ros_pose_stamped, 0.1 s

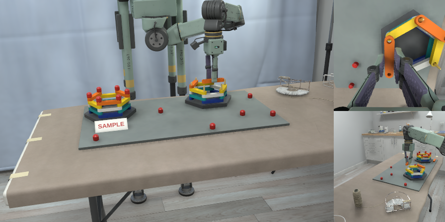R 634 146 128, 0 0 -100, -100 1 0, 17. Base. Camera 1828 -242 470, -92 16 -36, 18 98 -4
pose: {position: {x: 0.6342, y: 0.1457, z: 0.1284}, orientation: {x: -0.705, y: 0.709, z: -0.002, w: 0.001}}
gripper: {position: 0.0170}
base: {forward: 0.0000, left: 0.0000, turn_left: 0.000}

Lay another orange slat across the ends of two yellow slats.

pose: {position: {x: 0.6342, y: 0.1457, z: 0.1174}, orientation: {x: -0.706, y: 0.709, z: -0.002, w: 0.001}}
gripper: {position: 0.0002}
base: {forward: -0.0002, left: -0.0001, turn_left: 0.000}
